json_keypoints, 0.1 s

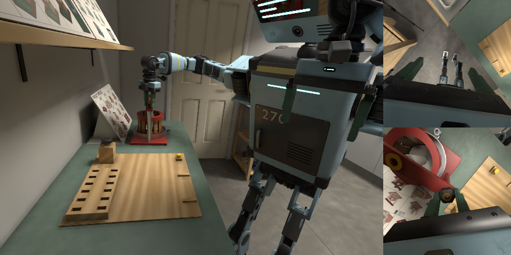R 281 -633 233, 0 0 -100, -21 98 0, 34. L 402 159 384, 0 0 -100, 0 -100 0, 110. Base. Camera 852 258 494, -67 -66 -34, -72 69 8
{"right": {"points": [281.9, -632.3, 353.0, 287.1, -659.2, 233.0, 275.7, -606.0, 233.0]}, "left": {"points": [401.9, 158.8, 504.0, 401.8, 94.0, 383.9, 401.8, 224.0, 384.1]}, "base": [0.0, 0.0, 0.000]}

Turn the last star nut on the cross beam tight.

{"right": {"points": [281.9, -632.4, 353.0, 288.5, -666.1, 233.0, 274.3, -599.2, 233.0]}, "left": {"points": [402.0, 158.8, 503.8, 401.8, 94.0, 383.7, 401.9, 224.0, 383.9]}, "base": [0.2, 0.0, 0.000]}
